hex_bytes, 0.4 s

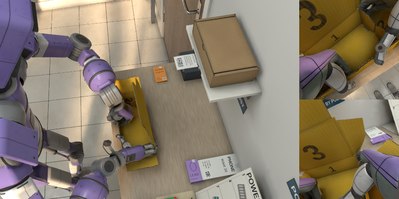R -73 1165 451, 2 61 80, 99 10 -10, 96, tips 22 -30 111, 19 126 108, 3 127 110, -12 124 110. L -158 1195 538, -46 89 -8, -87 -46 -14, 8, tips 16 -34 124, 20 -57 123, 4 -57 122, -12 -59 122. Base. Camera 1214, -1 88 48, 100 2 0

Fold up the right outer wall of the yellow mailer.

8008008007EB8068060007FF7D27F07FE8247FE8008008008017F47FE800800800800800800C977FD8287FF8097C38107FF7DC8108007B7800800800800
